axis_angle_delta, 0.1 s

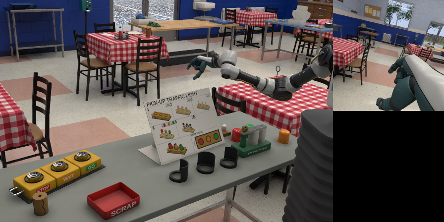R 546 -571 337, 59 -17 -79, 32 -85 42, 43, tips 15 7 124, 15 86 125, 6 43 74, -10 41 66, -22 39 60. Base. Camera 839 1282 854, -9 -93 -37, -100 7 4

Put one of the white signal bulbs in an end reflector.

position: -1.1 -1.9 -2.4; rotation: -0.07 0.94 0.33 8.7; gripper: 3.4; thumb: 0.0 0.6 0.0; index: 0.0 -0.6 0.0; middle: 0.0 0.0 0.0; ring: 0.0 0.0 0.0; little: 0.0 0.0 0.0
base: 0.0 0.0 0.0
